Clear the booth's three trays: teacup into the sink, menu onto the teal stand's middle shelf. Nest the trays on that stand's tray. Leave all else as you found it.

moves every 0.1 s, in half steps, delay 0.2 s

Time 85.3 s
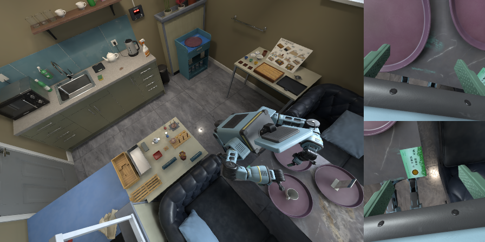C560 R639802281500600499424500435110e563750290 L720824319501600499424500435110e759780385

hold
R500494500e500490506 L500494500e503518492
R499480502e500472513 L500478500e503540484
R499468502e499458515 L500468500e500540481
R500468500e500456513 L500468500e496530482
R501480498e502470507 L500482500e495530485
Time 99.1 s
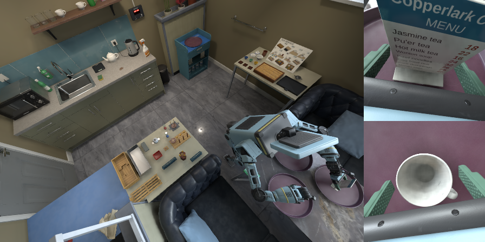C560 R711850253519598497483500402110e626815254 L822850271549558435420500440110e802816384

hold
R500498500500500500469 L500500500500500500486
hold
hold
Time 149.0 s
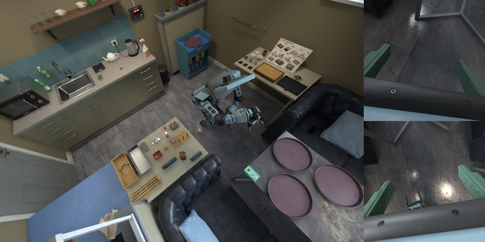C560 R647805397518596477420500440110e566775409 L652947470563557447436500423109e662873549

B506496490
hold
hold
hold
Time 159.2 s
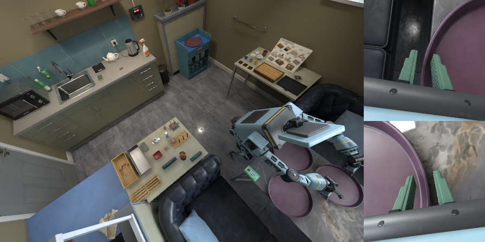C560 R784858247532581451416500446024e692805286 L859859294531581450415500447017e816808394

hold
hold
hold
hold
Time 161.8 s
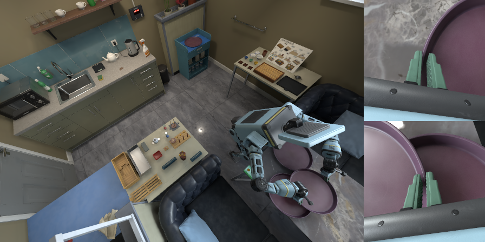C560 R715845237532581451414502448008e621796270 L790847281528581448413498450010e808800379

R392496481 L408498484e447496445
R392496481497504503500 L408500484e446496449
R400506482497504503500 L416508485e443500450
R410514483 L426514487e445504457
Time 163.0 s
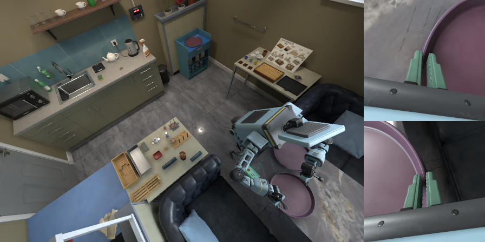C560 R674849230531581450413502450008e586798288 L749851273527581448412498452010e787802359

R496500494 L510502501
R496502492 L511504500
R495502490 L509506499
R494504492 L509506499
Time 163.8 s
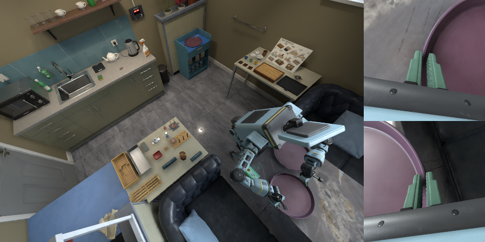C560 R674851229531581450413502450008e587799287 L750853272527581447412498452010e786803359

R493508495 L509512503
R492508497 L509510503
R492510497 L509512503
R495510496 L510512501
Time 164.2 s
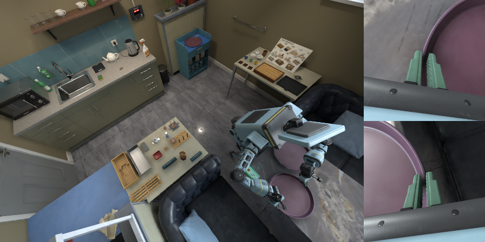C560 R674853229531581450413502450008e587799287 L750855272527580447412498452010e786804359

R495510496 L510512501
R498500499500500500500 L500500500500500500500
R496500499499502502500
R496500499499502504500
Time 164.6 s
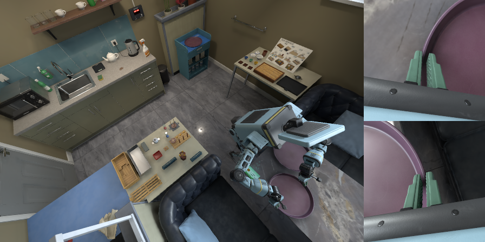C560 R674855229531580449413502450008e587799287 L750856272527580447412498452010e786805359

R499500497
hold
hold
R497500497499502504522 L500500500501498498520
R495500496498502506500
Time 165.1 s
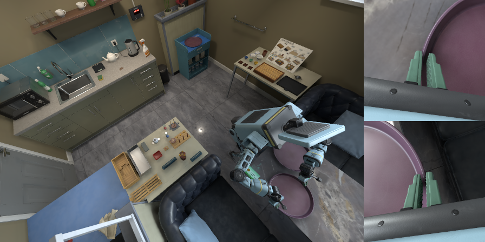C560 R674855229531581450413502450008e587799287 L749856272526580446412497453010e787805359

hold
hold
L502500501
hold
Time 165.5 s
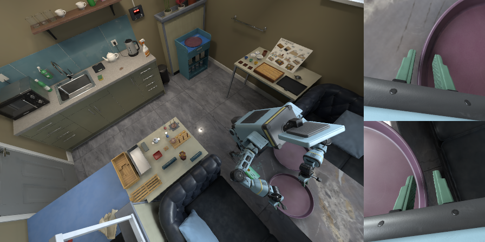C560 R673855229529581449413500451030e588799287 L749856272527580447412497452030e786805359

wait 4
L499498497
hold
hold
hold
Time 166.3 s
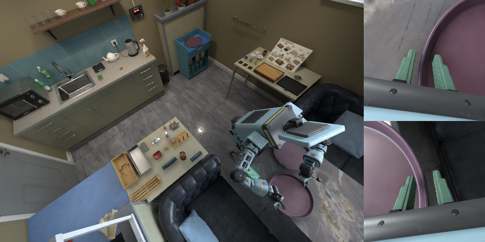C560 R673855229529581449413500451030e588799287 L750856272527580447412498452030e786805359

R501502503508498496500 L499502502504502508500
R501506503518496496500 L497504501507504517500
R499508502527494495500 L498508499508506524500
R501510503532492492500 L496508499510508531500
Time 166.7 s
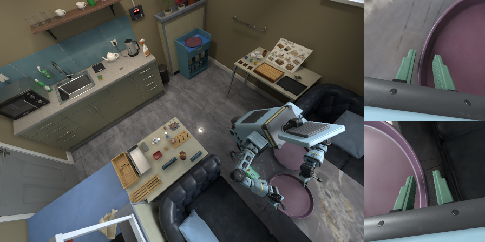C560 R673855229530583452413503450030e588799287 L749856272523582448412495453030e787805359

R501510503535492491500 L496508501511508534500
R502510505535494491500 L496506501511508534500
R501508504535494491500 L496506501511510534500e512516513
R501508504535492491500 L496504501511510536500
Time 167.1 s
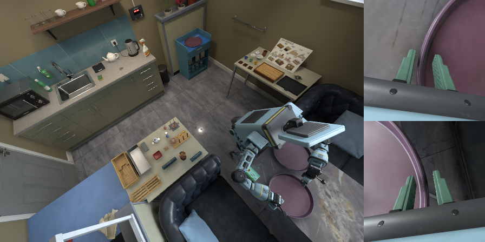C560 R674857230538589475417521448030e589799285 L748858272501589454413479457030e790809362

R501508504535492491500 L496504501511508534500
R501506504534492493500 L497504501511508534500
R501506504534492493500 L497502501511508534500
R502506505535494491500 L497502501511508534500
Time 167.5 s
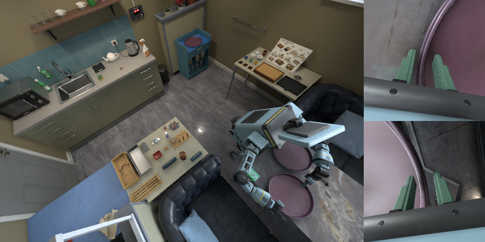C560 R674859231544590501422539452030e593800283 L748859272475589463418460460030e792813364

R501504503531494492500 L496502501510506527500
R501502503523496495500 L496502501508504520500
R501500503511498498500
L502500501501502503500
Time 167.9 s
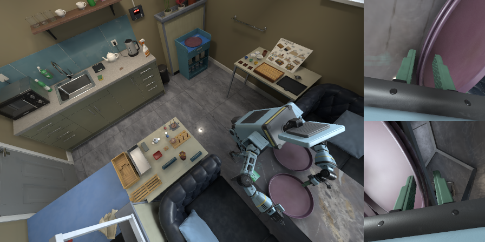C560 R674859231549584522427553458030e600802278 L747860273455585471425447460030e790818364

hold
L500500500
R499500502500500500470 L500500500500500500470
R500500506 L501502503
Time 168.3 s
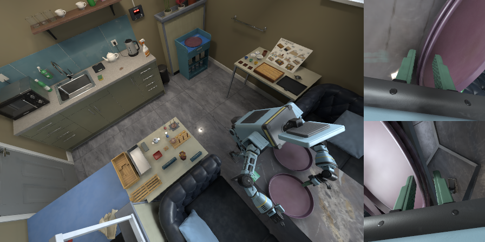C560 R674859232549583527428556460030e602802277 L747860273451583473427444460030e789819363

R503500510 L502504505
R502500507e497494501
R501502504e501492498
hold
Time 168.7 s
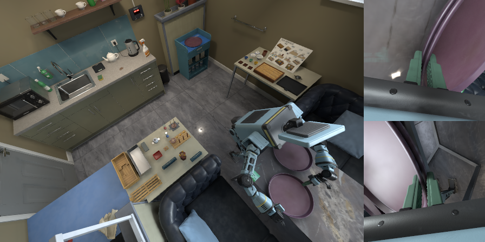C560 R675859233549583527428556459010e601802278 L747860273451583473427445460010e789819364

hold
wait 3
R501500503 L500500500
R501488503 L500488500
R501474503 L501474503
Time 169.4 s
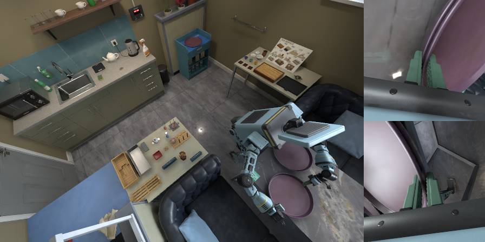C560 R675859233548584526427555459010e601801278 L747860273452584474426445460010e789819363

R502450505 L502450505e516476510
R508440513 L507440517
R522452540501498496500 L518452546497498503500
R534474567 L528476576496496505500
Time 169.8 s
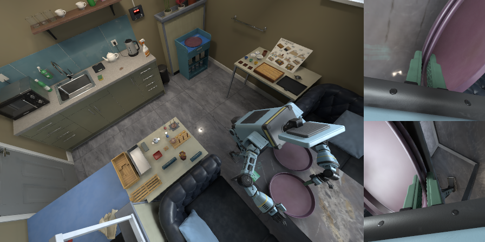C560 R675853234548584526427555459009e600800278 L748854274452584474426446459010e790816363

R543486583503498497500 L537490594498496506500
R545492588504496495500 L539494601498494506500e573514594
R545494590504496495500 L539496601
R545494590504496495500 L539496601499496504500
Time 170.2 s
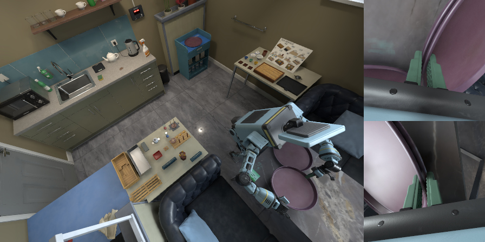C560 R683848248547584527428554457009e597798280 L754849291453584472427446458010e803816375

R545494588504496495500 L539496601499496504500
R545494588504496495500 L539496601499496504500
R545494588504496495500e511494493 L539496601499496504500
R547494589504496495500e521492488 L539496601499494504500
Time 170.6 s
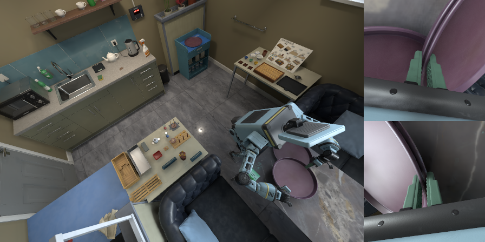C560 R692848268546584528429554454009e596798281 L763849312454584471429446455010e815817396

R547494589504496495500 L539496601498494506500e524488619
R545496590504496495500 L539498601498496506500
R545494588504496495500 L539496601499496504500
R547494589504496495500 L539496601499494504500
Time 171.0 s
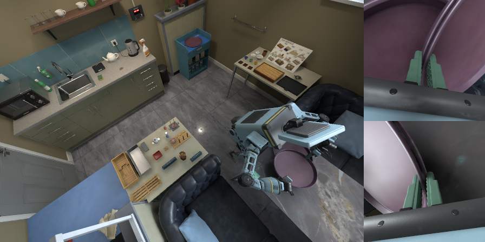C560 R702848287545584530431554452009e601797278 L771849334455584469431446453010e821816419

R547494589504496495500 L539496601
R545496588504496495500e560494479 L539498599497496503500
R543500583504496495500e564494480 L536504591497496503500
R537506575e560500485 L533508580498496506500
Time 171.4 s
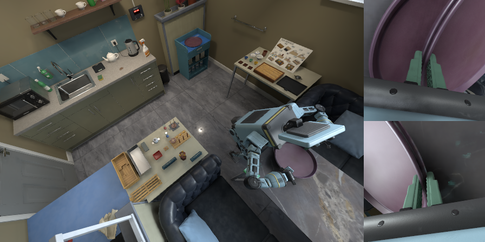C560 R712848306544584531432554450009e612797273 L779848355456584468432446451010e821812444

R527510556506498496500e544506490 L524510557
R516512533 L516512533497498503500
R505508515 L506510513
L503500503
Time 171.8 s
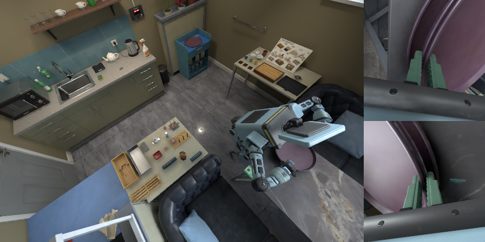C560 R719850320543584532433554449009e626795269 L785851370456584468433446449010e815804464

hold
hold
hold
hold
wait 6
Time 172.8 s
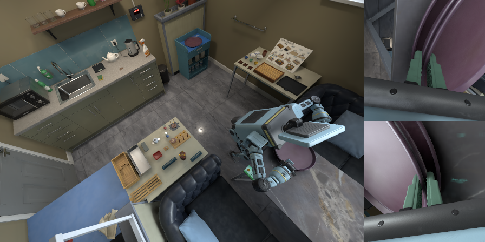C560 R720851321543584533433554448010e628796269 L786852372457584467433446450010e814803467

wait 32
R501500498 L501498496
R501502496 L502500494
R500502494 L501502492
R499502496 L500504494
R499506497 L501506496
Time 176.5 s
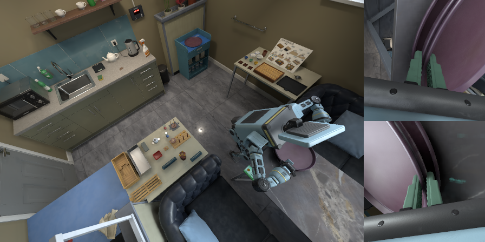C560 R720851320543584533434554449010e628796269 L786852371457584467433446450010e815803466

R500508500 L501506498
R500508500 L501508498
R500506500 L501508498
R500506500 L501508498
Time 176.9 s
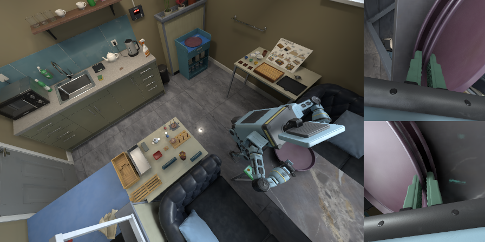C560 R720853320543584533433554449010e627797269 L786854370457584467433446449010e815804465

R500508500 L501508498
R500508500 L501508498
R500512500 L501510498
R500500500503500499500 L500500500499500502500
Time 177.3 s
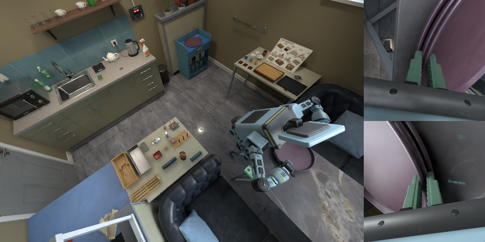C560 R720855320543584533433554448010e627798269 L786856370457584467433446450010e815805465

hold
hold
hold
hold
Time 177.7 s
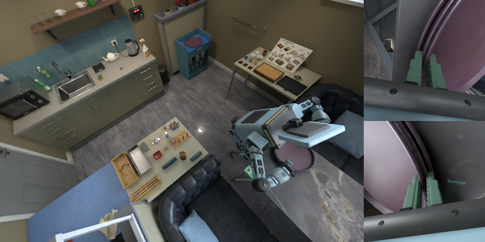C560 R720855320542585532433553448009e628798269 L786856370457584468433446449010e815805465

hold
R500498500506502496525 L501500498496498505525
hold
R502498501504500495500
L500500500
hold
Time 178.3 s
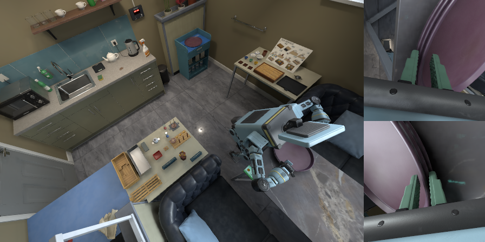C560 R720855320543584533433555449024e627799269 L786856370456583466434445450028e815804466

hold
hold
hold
R499504502 L500504500
R499512502 L499512502
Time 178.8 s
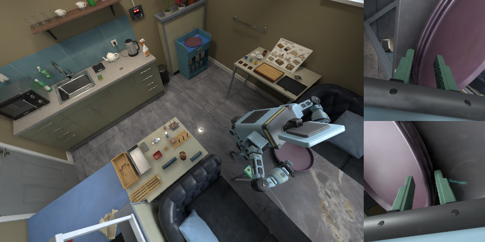C560 R720855320545583534434556450034e626799269 L786856370456583466434444450035e815804466

R497516501 L497516501
R497518501 L497518503
R499516502 L497516501
R501510503 L498510499
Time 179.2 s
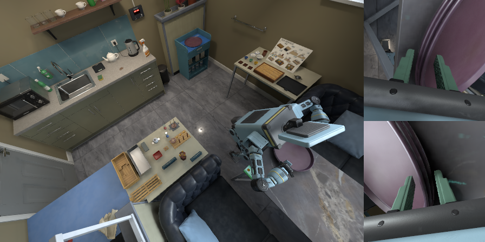C560 R720857320545583534434556450034e626800269 L786858370455583466434444450035e815805466

R502506501
R502506501
hold
hold
R504504499502500501465 L499504496502500501465
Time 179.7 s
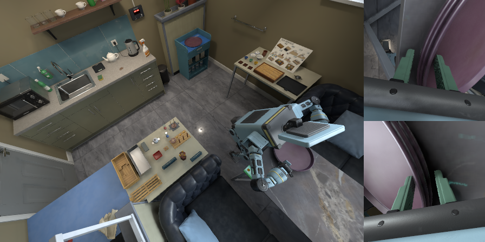C560 R719859320545583534434556450035e626802269 L785860371456583466434444450035e814805466

R507504498 L498504493
hold
R502510494497502503500
hold
hold
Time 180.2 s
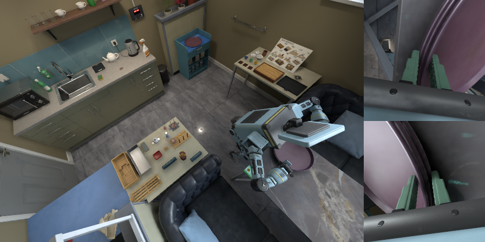C560 R720858321545582536435558451024e627802269 L785860370455583466434444450018e815806465

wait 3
R502508494 L501502498
R502498494 L501494498
R502484494 L501480498
R503458497 L498454495
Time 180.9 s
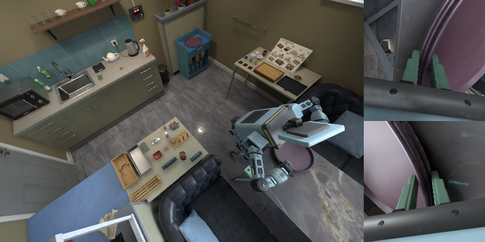C560 R720858321545582535434557451024e627802269 L785860370455583466434444450018e815805465

R504434501 L496430492
R506424496 L495426483496498505500
R511422481498498499500e499458502 L500432470495498509500
R519424458496498501500 L506444447492498510500
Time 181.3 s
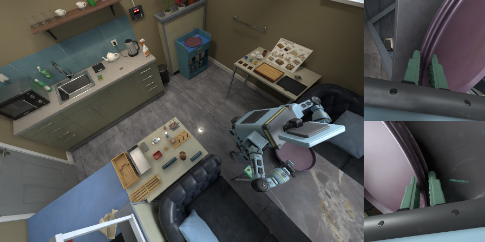C560 R720851319543584533432555451015e627798269 L786852370457584468432446449015e815804465

R523428440495498502500 L508454429491498514500
R525434430494498504500 L510464419490498516500
R526436426492498504500 L511468415488498515500
R526436426492500504500 L509468414488498515500
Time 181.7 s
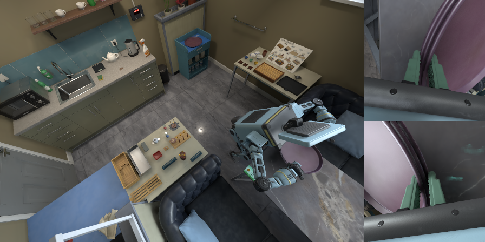C560 R722836310539587531430550449015e628790270 L788841361454582466435442451015e818806457

R527436429492500504500e525468502 L509468414488498515500
R528436427492500504500e532464505 L510466412488498515500e510518423
R528436427492500504500 L510466412488498515500e507510426
R528436427492500504500 L508464412488498515500e503506427
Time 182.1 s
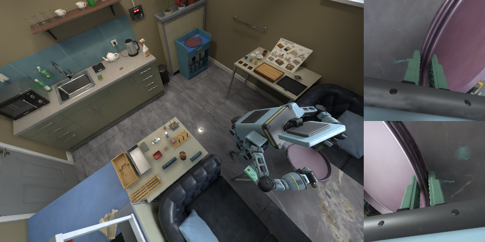C560 R726823294532591527427542446015e633783270 L792836344448576461439435454015e822811441

R527438429492500504500 L508466412488498515500
R529438430492500504500 L507464413488498515500
R529438430492500504500 L507464413488498515500
R528440433492500504500 L506466417488498515500
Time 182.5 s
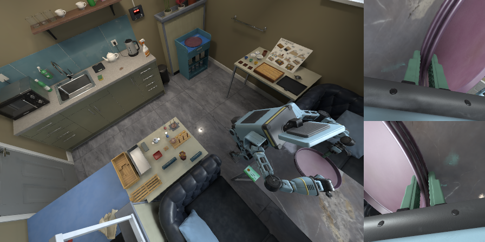C560 R731811277525594522425533443015e642776271 L795831327443570457444429458015e822813425

R525446441493500502500 L504468423491498514500
R521458459496500501500 L501472443492498512500
R516472478 L496476463
R510484495 L494482481495498507500
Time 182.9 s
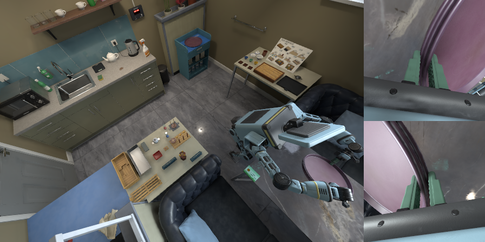C560 R735799261519597517423525442015e655771274 L798827310438564454449423462015e820814409

R508490503499500496500
hold
L491486495
hold
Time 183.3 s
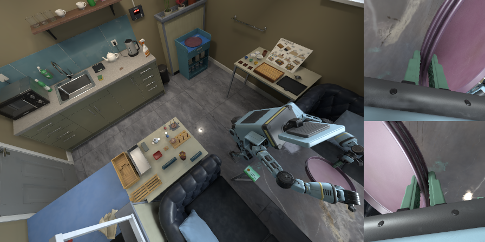C560 R736797257518597515422523442015e660769276 L799826306437562453450422463015e819813405

R506494508
hold
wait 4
B495501505
B486502514
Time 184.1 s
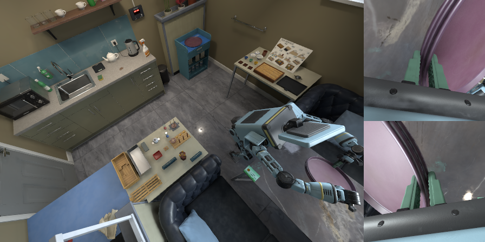C560 R736796257517597515422523442015e660769276 L799826306438562453450422462015e819813404

B475504525
R505488515500498494500 B464506536
R505490515 B455507545
B448507553
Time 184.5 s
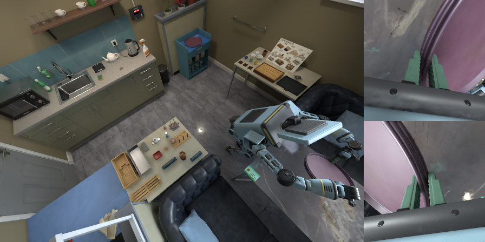C560 R740797264517597516424523439015e662769280 L800826315439562451452422460015e816813415

B442507559
B438507564
B434507567
B433508567
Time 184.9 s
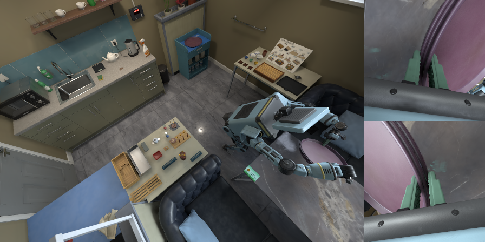C560 R750797295514597518435523428015e670769298 L801826354448562442459422454015e802813455

B435508566
B438507563
B443507558
B450507551
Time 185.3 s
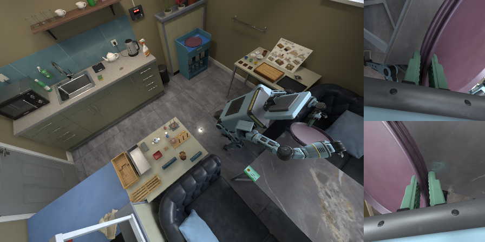C560 R755796341510597520453523415015e677769323 L792825411463562431470422446015e774813504

B457506544
B466505535
B477503524
B488502513
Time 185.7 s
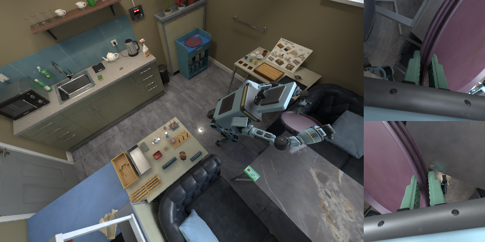C560 R753796369507597522465523409015e678769344 L780825443472562427478422442015e745813537

hold
B499502501
B498503501
B496505503
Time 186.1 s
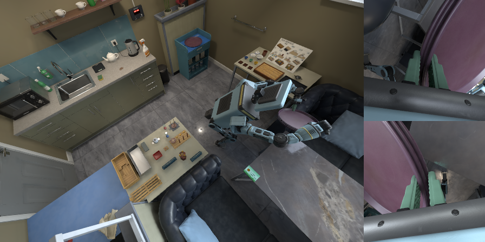C560 R752796378506597522469523408015e678769350 L775826454476562426481422441015e736813547

B494507504
B492510505
B491511506
B490513507
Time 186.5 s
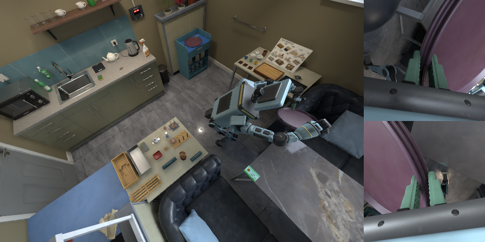C560 R752797382506597522470523407015e678769352 L774826458476562425481422441015e734813550

B488514508
B487516509
B486518510
B485520511
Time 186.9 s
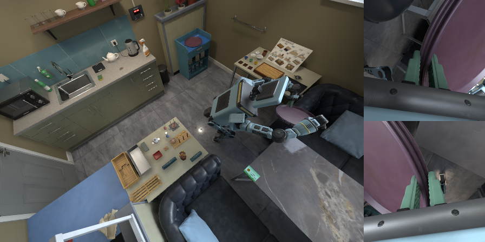C560 R751797391505597522471523407015e678769360 L772826467478562425482422440015e730813558

B484521512
B482522513
B481524513
B480526514
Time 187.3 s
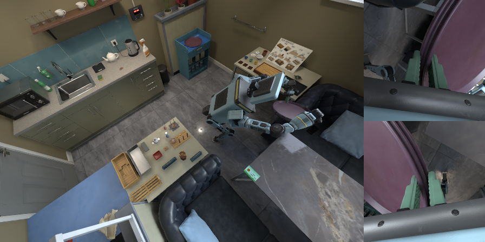C560 R750797407505597523475523406015e678769372 L768826484481562424485422440015e723813572

B478527515
B477528516
B476530517
B476531517
